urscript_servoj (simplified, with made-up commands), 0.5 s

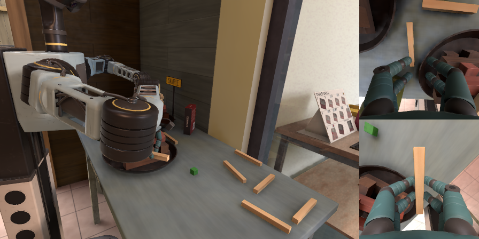R joints 77 57 -83 137 -98 93 29, 325 -157 983, 0 -1 -100, -64 -77 0, 11, tips 19 -13 130, 19 14 131, -19 14 131, -19 -13 131. L joints 96 74 -105 132 -95 81 -13, 356 250 965, -1 -1 -100, 33 -94 1, 27, tips 19 22 131, 19 -22 131, -19 -22 131, -19 22 131. Torso joints 740. Base. Camera 219 -776 1321, 31 90 -32, 95 -31 5
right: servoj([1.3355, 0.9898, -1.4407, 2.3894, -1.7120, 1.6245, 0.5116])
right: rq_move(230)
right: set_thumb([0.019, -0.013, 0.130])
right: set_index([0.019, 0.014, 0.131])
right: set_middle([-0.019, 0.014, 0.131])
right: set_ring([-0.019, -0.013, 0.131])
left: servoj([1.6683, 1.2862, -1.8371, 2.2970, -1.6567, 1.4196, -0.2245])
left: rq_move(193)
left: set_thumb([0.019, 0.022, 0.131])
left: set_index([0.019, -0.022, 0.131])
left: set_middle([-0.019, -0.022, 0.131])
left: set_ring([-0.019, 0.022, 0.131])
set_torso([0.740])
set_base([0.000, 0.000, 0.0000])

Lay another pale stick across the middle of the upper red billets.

right: servoj([1.4486, 0.5717, -1.3814, 2.2226, -1.5802, 1.7317, 0.3329])
right: rq_move(254)
right: set_thumb([0.019, 0.008, 0.119])
right: set_index([0.019, -0.019, 0.109])
right: set_middle([-0.019, -0.020, 0.109])
right: set_ring([-0.019, 0.020, 0.109])
left: servoj([1.5581, 1.3269, -1.9001, 2.2054, -1.7829, 1.2982, -0.3190])
left: rq_move(192)
left: set_thumb([0.019, 0.021, 0.131])
left: set_ring([-0.019, 0.023, 0.131])
set_base([0.000, 0.000, 0.0001])
